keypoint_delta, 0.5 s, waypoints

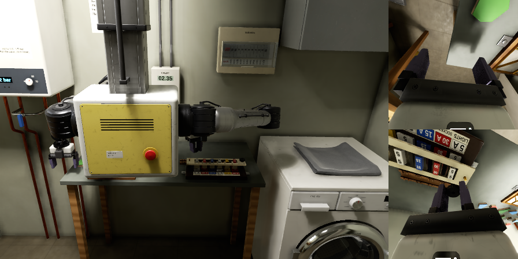R 21 570 1176, 1 100 0, -86 1 -50, 26. L -612 643 1120, 0 100 0, 100 0 6, 94. Base. Camera 698, 1 37 93, 100 -2 0

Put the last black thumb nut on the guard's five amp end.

R469532495490500498512499501 L500500500 B500500500
